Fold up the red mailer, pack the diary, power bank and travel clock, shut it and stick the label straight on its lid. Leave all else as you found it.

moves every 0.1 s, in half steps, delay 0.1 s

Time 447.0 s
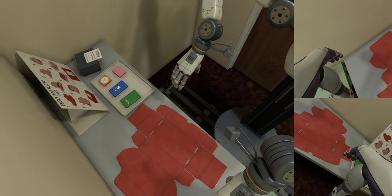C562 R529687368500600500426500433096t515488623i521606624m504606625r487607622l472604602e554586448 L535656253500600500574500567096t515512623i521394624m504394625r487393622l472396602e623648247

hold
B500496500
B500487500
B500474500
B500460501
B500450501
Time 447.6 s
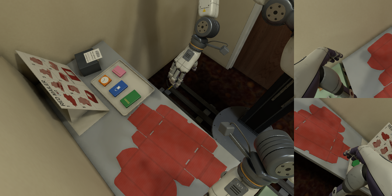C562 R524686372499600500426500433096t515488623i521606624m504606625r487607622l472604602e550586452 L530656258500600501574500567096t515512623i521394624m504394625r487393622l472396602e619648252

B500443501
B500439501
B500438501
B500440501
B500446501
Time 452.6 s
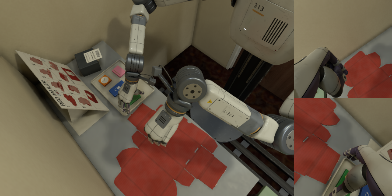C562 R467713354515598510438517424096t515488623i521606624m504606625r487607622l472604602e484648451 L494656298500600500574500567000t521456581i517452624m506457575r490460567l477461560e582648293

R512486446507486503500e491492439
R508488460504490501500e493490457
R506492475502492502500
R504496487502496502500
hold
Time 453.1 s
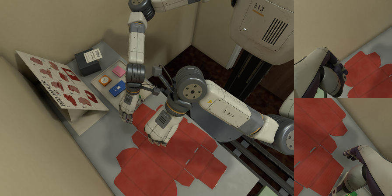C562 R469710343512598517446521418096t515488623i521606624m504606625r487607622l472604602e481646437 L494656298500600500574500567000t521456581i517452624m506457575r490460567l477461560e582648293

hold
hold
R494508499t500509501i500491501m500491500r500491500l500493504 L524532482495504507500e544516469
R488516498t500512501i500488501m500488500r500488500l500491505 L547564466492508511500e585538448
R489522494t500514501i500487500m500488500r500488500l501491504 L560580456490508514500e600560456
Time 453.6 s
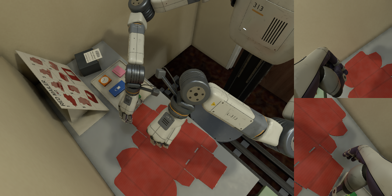C562 R468711342511598517446521418092t515494624i521599626m504601625r488601622l472600605e481646436 L497661296497600497575504566000t521456581i517452624m506457575r490460567l477461560e586649290

R491522493t500504501i500499500m500499500r500494500 L560578456490508516500e601572474
R491522495t500516501i500493501m500496500r500495500l500496502 L558576459490510516500
R491522497t500505500i500496500m500498500 L557574461490508514500
R493524495t501516499i500489500m500494500 L556578459490508514500
R495524493t500494499i500501499m500497500 L556576459490510516500
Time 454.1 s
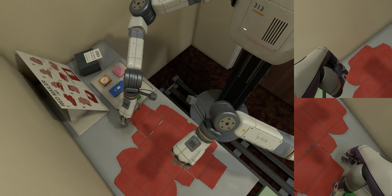C562 R466717341511598518446521418065t515510625i521587626m504592625r488590622l472592608e482649434 L512681284483598489578520559000t521456581i517452624m506457575r490460567l477461560e613665282

R495524493498500500500 L558578457488510516500
R495522495 L556576457488508514500
R498512498 L554576459490508514500
L555576461490508516500e593506510
L554580459490508516500
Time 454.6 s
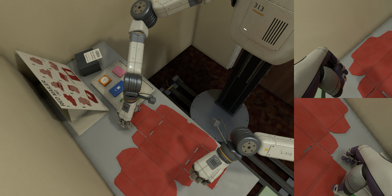C562 R465722339511598517446520418070t515505625i521589625m504589625r488590622l472591608e483651432 L525700273470594482579535550000t521456581i517452624m506457575r490460567l477461560e642673283

L549582462490508514500
L536588470494506511500
R500502500 L523592480
R498510500 L509566491498502502500
R498518500 L502536498
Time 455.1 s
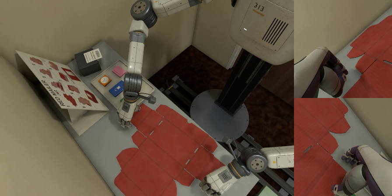C562 R465722339511598517446520418070t515504624i521589625m504589625r488590622l472591608e483651432 L536723264459589478578546543000t521456581i517452624m506457575r490460567l477461560e657678290

R500522500 L498522500
R502518500 L498518500
R500512500 L500510500
hold
L500500500
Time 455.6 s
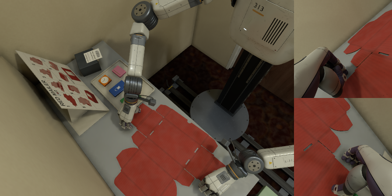C562 R465727339511598517446520418070t515504624i521589625m504589625r488590622l472591608e484653431 L536730264459588477578547542000t521456581i517452624m506457575r490460567l477461560e656681293

hold
hold
R500504500 L500504500
R500506500 L500506500
R500506500m500501500 Li499497501
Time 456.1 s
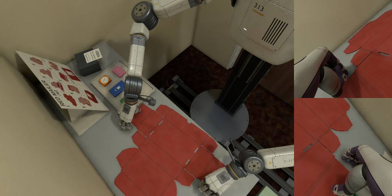C562 R464727339511598516446520418070t515504624i521589625m504589625r488590622l472591608e484653431 L536730264459588477578547542000t521456581i517452624m506457575r490460567l477461560e656682293

L500504500
Ri500501501
hold
R502506500
R506504501 L499500506
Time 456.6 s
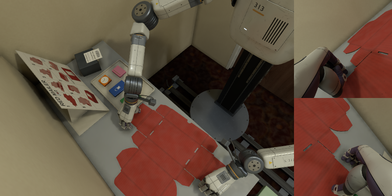C562 R464727339511598516446519418070t515504624i521588626m504590625r488590622l472591608e484654431 L537730264459588477577547542000t521456581i517450625m506457575r490460567l477461560e656682293

R513502506 L504496514
R530502526502502498500 L514496522500502500500
R546502546502506498500 L525498529500504500500
R551502553502508500500i501499499e499494549 L529500532500506500500i501505499
R550504551502508500500 L527500532500508500500i500503499
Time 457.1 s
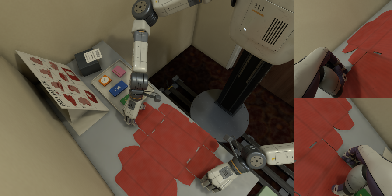C562 R471727345512598516444520420071t515504624i521591626m504590625r488590622l472591608e484654437 L540730269459588478578547541000t521456581i517449625m506457575r490460567l477461560e660682295

R546502546502506498500i500499500 L524500527500508500500
R541502540502506498500i500499500 L522500523502508500500i500502499
R536502539502506500500m500499500 L519500521502506500500i500501500e519486495
R536502537502506500500i500498500 L518500522500506500500i500501500
R533502533502506498500 L517500520500506500500
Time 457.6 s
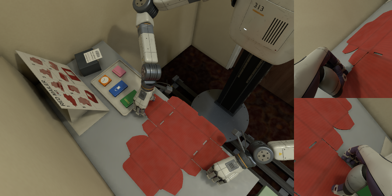C562 R483727357512598516439520423071t515504624i521590625m504590625r488590622l472591608e485653448 L546730276457588481581547536000t521456581i517452625m506457575r490460567l477461560e667679295

R531502530500506498500 L515500518500506500500i500501500
R529502528500506500500m500500501 L515502516500506500500
R526502526502504500500 L512502514500504500500
R523502521502502498500i499499501 L510500513500504500500
R517504516502502498500 L507502509
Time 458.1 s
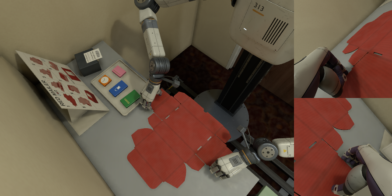C562 R491727364513598515435520426071t515504624i521589625m504590626r488590622l472591608e487653455 L550730281456588483582547532000t521456581i517452624m506457575r490460567l477461560e671677296

R507504509i500499500m500499500 L505502505
R503500504 L500498502
R498480498 L498478498
R495462495m500499500e491480495 L495460495
R495468495 L495468497
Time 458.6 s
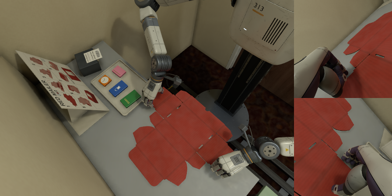C562 R492724365514598515435521427070t515504624i521589625m504589626r488590622l472591608e487653457 L551727282456588484583547531000t521456581i517453624m506457575r490460567l477461560e673676295

Ri500501500 L498488498
R500498500
Rm500501500
hold
hold
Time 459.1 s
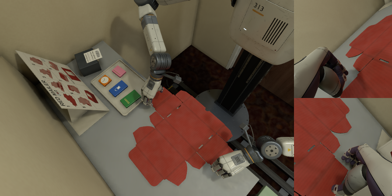C562 R492721365514598515435521427071t515504624i521589625m504589626r488590622l472591608e486650456 L550724281456588484583547531000t521456581i517453624m506457575r490460567l477461560e673674293

R487482496495512479500 L505498546505492507500
R476462492489522457500 L508494590508484513500
R470452492486526448500 L510490606508482515500e523566596
R470452492484528446500 L510490604509480517500e520560606
R468456489484528448500 L509494596509480517500e516556615
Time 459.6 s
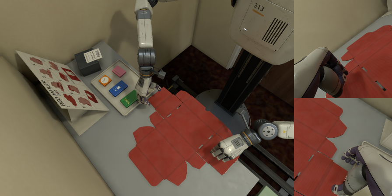C562 R488713363545589503433536435071t515504624i521590625m504590626r488590622l472591608e486647459 L552722299450585483574552542000t521456581i517453624m506457575r490460567l477461560e676684306

R465462485486526448500 L508496590509480517500e513548625
R461470484486526448500 L508496588509480517500
R459478482486526448500 L509494586509480517500
R457492482486528448500 L509494584509480517500
R454502479486526448500 L506496578508482515500e503504621
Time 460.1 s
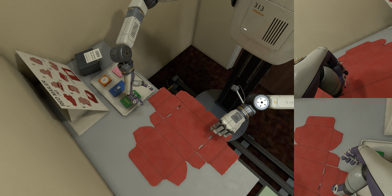C562 R480704359577561479440557444071t515504624i521590625m504590626r488590622l472591608e486647460 L554721321441579481558557558000t521456581i517453624m506457575r490460567l477461560e680695341

R458514476486526448500 L503502570508482515500e496496604
R463520471486526448500 L500510565509482517500e491494588
R475526467486528448500 L495516561511480517500e483500557
R487530468486528448500 L490522554509480517500e475508522
R499532466488526447500 L487524545509482517500e468514501
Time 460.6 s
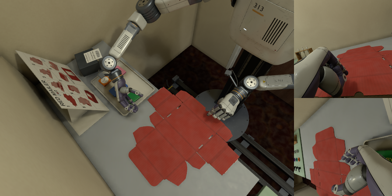C562 R470706350586510451461576448071t515504624i521590625m504590626r488590622l472591608e488659450 L554722341434571475535559573000t521456581i517453624m506457575r490460567l477461560e678695367

R507530469488524451500 L485526537509482517500e465518495
R507518481491516469500 L488524526510480515500e464516506
L491522520508482515500e470510517
L494524511505490509500e477506510
L496532501
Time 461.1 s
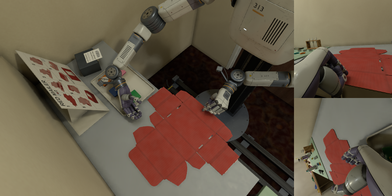C562 R470710344577481439477581446071t515504624i521590625m504590626r488590622l472591608e493669443 L551728349429562468513557581000t521456581i517453624m506457575r490460567l477461560e670699369

L495538495
R505502495 L497536494
R519502477 L497522496i500498501
R534502460
R543502449
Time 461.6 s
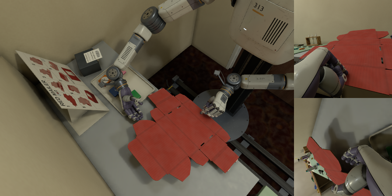C562 R473710341577482439477581446071t515504624i521590625m504590626r488590622l472591608e493669442 L550736349429563469513556582000t521456581i517453624m506457575r490460567l477461560e666700368

R543502449
R543502449
R539504453 L500496500i499499500
R524502472 L500470500
L498442498i499500500
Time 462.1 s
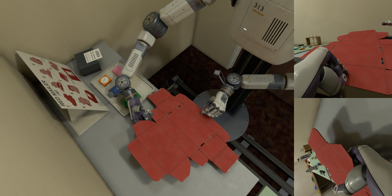C562 R484711328577482440477581446071t515504624i521590625m504590626r488590622l472591608e495672438 L550735349429563469513556582000t521456581i517452624m506457575r490460567l477461560e666700368

R500500500 L481440493
Ri500499500 L461450486
L446468478i500501500
L435484474e442520489
L431492470e435524472
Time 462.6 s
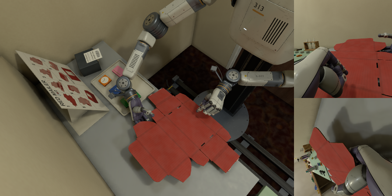C562 R485711328577482439477581446071t515504624i521590625m504590626r488590622l472591608e495673437 L543723346429563469513556582000t521456581i517453624m506457575r490460567l477461560e663701371

Re494492501 L431494470i500499500e433520474
R500498500 L435504474
L442516479e441510473
L464524487i500498501e460510462
L489530496i500498501e484506472
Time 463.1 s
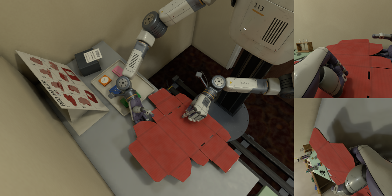C562 R484711328577482439477581446071t515504624i521590625m504590626r488590622l472591608e494672437 L524724338429563469513556582000t521457581i518455624m506457575r490460567l477461560e645705364

L502532498
L502530502i499499500
L502534502
L502538500i499500500
Ri501497501m500499500 L504532497i500502500
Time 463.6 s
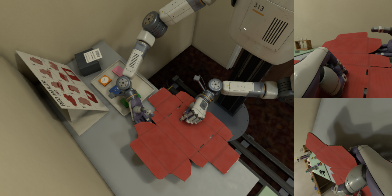C562 R485711328577482439477581446072t515504624i520592625m504591626r488590622l472591608e494672437 L523730338428562468513556582000t521456581i517450625m506457575r490460567l477461560e642706360

Ri501496501m500498500
Rm500497500
Li500503499
R504500497499498504500t500505500i501500500m500500499r500495500l500495501 Li500504499
R526498510493484523500i500501500m500501500 Li500505499
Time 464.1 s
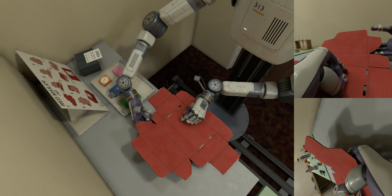C562 R485711328578482439476581446071t515504624i521590626m504590626r488590622l472591609e494672437 L523731339427561468512557581000t521456581i517447626m506457575r490460567l477461560e642706360

R550496525484468543500r500501500l500496500
R558502536480468556500t500502500i499498500m500498500r500499500l500501500 Li500507498
R553508538477478558500t501513499i499491500m500494499 Li501510497
R549512539470488555500t501526496i499484500m500490499r500496500
R546514537463494550500t502532493i499479499m500489499r500495500 Li501510497
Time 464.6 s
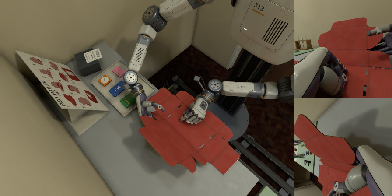C562 R497712336590512457458555428059t516516624i521590625m504589625r488588622l472588609e494671446 L523731338427561468512557581000t521456581i517449626m506457575r490460567l477461560e642706360

R542516536457498549500t499489501i500494500m500495501l500498500
R540516534455498551500e552534561
R535520533455496551500m500501501e558538548 Li501510496
R531522530457492549500i499498500 Li501511496
R528524526459486549500t500497500
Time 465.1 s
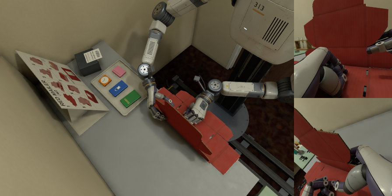C562 R506715344581532451447505415057t515513624i522585625m504584626r488584622l472586609e506678462 L523731338427561468512557581000t521456581i517449626m506457575r490460567l477461560e642706359

R524524525463484550500i499496500
R519526521469486545500 Li502512495
R517526518474488540500i499495500m500499499 Li502512495
R512522512482490529500 Li502513495
R505516505490494516500i499495500m500499499 Li502512495
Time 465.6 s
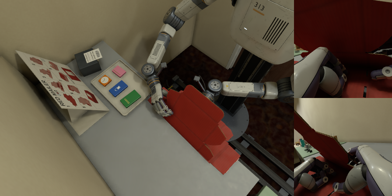C562 R512721350568550446467455417059t515510624i521585625m504584625r488584622l472586609e520688465 L523730338427561468512557581000t521456581i517449625m506457575r490460567l477461560e642706359

R500510502497498507500i500495500m500499500 Li502513495
Ri500495500 Li502514495
Ri500494500
R498504498503500495500
R493494491515506477500e476486504
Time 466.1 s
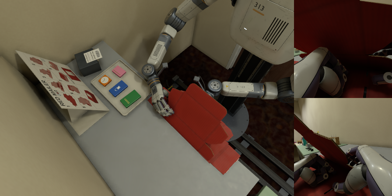C562 R512722350567551446471451418058t515510624i521584625m504583625r488584622l472586609e522689464 L523730338427561468512557581000t521456581i517451625m506457575r490460567l477461560e642706359

R483484482528512457500
R474480476534518448500
R467480471537520450500
R455482469543514449500i499498500
R443488470545506449500i499499500 L506522499
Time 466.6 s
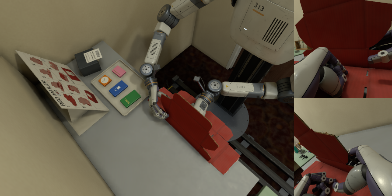C562 R507716345578536448448491415057t515510624i521581625m504583625r488584622l472586609e512683464 L523730338427561468512557581000t521456581i517452625m506457575r490460567l477461560e642706359

R426494481545502449500e432448450 L504506499i502511496
R415494497547502448500i500501500 L506492499501502494500
R407490529549502448500i501502500 L508486497492520487500i502510496
R416484560541500453500i501503500 L507484495481540481500i501507497
R449478575516502487500 L509484491477548479500i499498501
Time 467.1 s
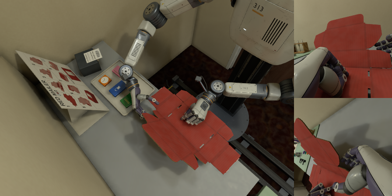C562 R486713346589515458456550425057t515510624i521582625m504583625r488584622l472586609e496670452 L524729337429565473524559577000t521457581i519458622m506457575r490460567l477461560e645706358

R490476578490502524500 L509486491474550478500i499495502
R524482579478500544500 L507486491474550478500i499494502e529488400
R544490574479502548500 L507488491476548477500i500498501e518480384
R561498565484506551500 L506490487476548477500i500498501e506468370
R574504557488508554500 L504490487476550477500e493454361
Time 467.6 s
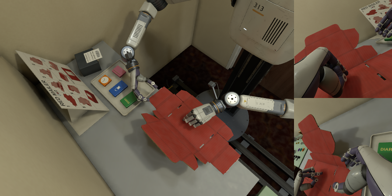C562 R488709367582534453443530423058t515510624i521583625m504583625r488584622l472586609e498661473 L526725335435575488565563542000t521456581i518454624m506457575r490460567l477461560e654703333

R579506553492510556500 L504492489476550477500e480440357
R581506550492512556500e529434568 L506494489476548477500e468428361
R569508538493512548500 L504496489481540479500
R557512530496510539500 L502498490485534482500
R555514526496510537500 L503500493485532484500
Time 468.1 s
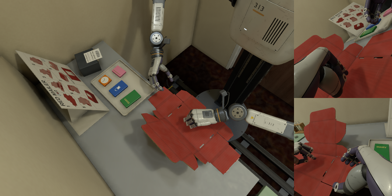C562 R506712379551564443430493429058t515510624i521583625m504583625r488584622l472586609e507645494 L527724332447585496585552497000t521456581i518453624m506457575r490460567l477461560e648688298

R566518522495514543500 L503500491483538482500
R581522516492518552500 L503498491479544479500
R588526505491518558500e611584525 L502502488476548477500
R588530494491520560500e637600509 L502504490478550475500
R585530485491522558500e651600493 L500506490478548475500
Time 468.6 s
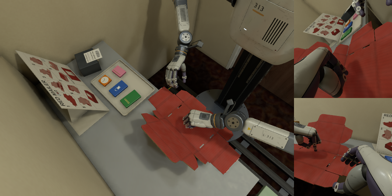C562 R525718382508575435433456441058t515510624i521583625m504583625r488584622l472586609e529658503 L529724330462592496583532455000t521456581i518453624m506457575r490460567l478461560e634664277

R584534483491522558500e642588476 L501506492476546477500
R584532483489522558500e613574460 L501514492483532484500
R582530481487520559500e591566449 L499524494
R558518485490512540500 L500532500499502496500
R525506492495502517500 L500532502
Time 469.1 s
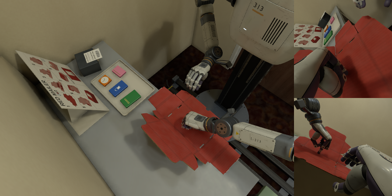C562 R545725378457559431456420459058t515510624i521583625m504583625r488584622l472586609e563680496 L529728328473596492570514430000t521456581i518453624m506457575r490460567l478461560e612638272

L500526500
hold
hold
L504526497i499497501
hold
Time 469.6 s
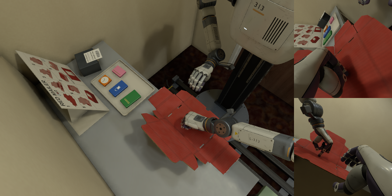C562 R546725378455556431459418460058t515510624i521583625m504583625r488584622l472586609e565682494 L529729328473596492570514430000t521457581i518456623m506457575r490460567l478461560e611639272

Li499496501
R495502497
Li499493502
Li498491503
R497500496
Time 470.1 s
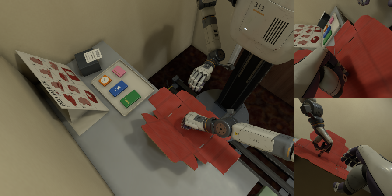C562 R546726377455556431459418460058t515510624i521583625m504583625r488584622l472586609e565682494 L529729328473596492570514430000t521457581i518456623m506457575r490460567l478461560e611639272

hold
hold
Rt502501500i500502500m500501500
Rt525514500i501512499m500508502r500503500 Li498491503
Rt548537489i503535491m500531500r499515500l498506498
